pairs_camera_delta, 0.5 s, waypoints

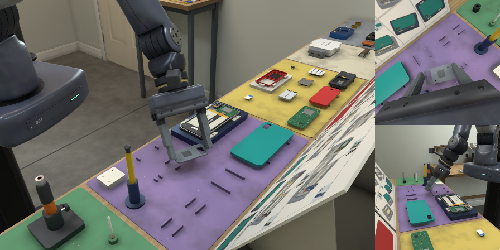R 5 47 653, 26 96 3, -90 26 -36, 71. Base. Camera 449, -1 -83 -55

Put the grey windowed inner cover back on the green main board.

position x=-22 y=-49 z=+28 rotation rx=+0.9 ry=+41.2 rz=+27.6 grip=-5 | base forward=+0 left=+0 turn_left=+0.0
